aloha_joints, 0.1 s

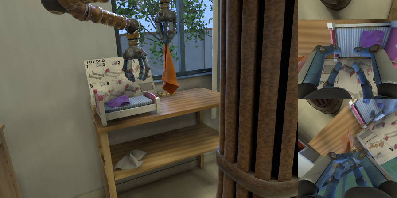R joints 29 100 -85 91 100 -95 56, 715 -74 1157, 0 0 -100, 99 11 0, 0, tips 0 -5 176, 12 -1 180, 0 12 178, -12 1 178. L joints 42 94 -102 108 89 -78 19, 648 163 966, 0 0 -100, -69 73 0, 61, tips 0 40 179, 40 0 179, 0 -40 179, -40 0 179. Torso joints 343. Base. Camera -446 514 1144, 90 -34 -26, -37 -92 -8
[0.738, 1.634, -1.778, 1.892, 1.557, -1.356, 0.338, 0.31, 0.000, 0.040, 0.179, 0.040, 0.000, 0.179, 0.000, -0.040, 0.179, -0.040, 0.000, 0.179, 0.513, 1.745, -1.483, 1.592, 1.744, -1.654, 0.983, 0.00, 0.000, -0.005, 0.176, 0.012, -0.001, 0.180, 0.000, 0.012, 0.178, -0.012, 0.001, 0.178, 0.343, 0.000, 0.000, 0.000]

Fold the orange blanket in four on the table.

[0.738, 1.633, -1.778, 1.893, 1.557, -1.356, 0.338, 0.31, 0.000, 0.040, 0.178, 0.040, 0.000, 0.179, 0.000, -0.040, 0.179, -0.041, 0.000, 0.179, 0.501, 1.747, -1.486, 1.582, 1.743, -1.652, 1.080, 0.00, 0.000, 0.009, 0.166, -0.019, 0.000, 0.158, 0.000, -0.015, 0.160, 0.015, 0.000, 0.159, 0.343, 0.000, 0.000, 0.000]
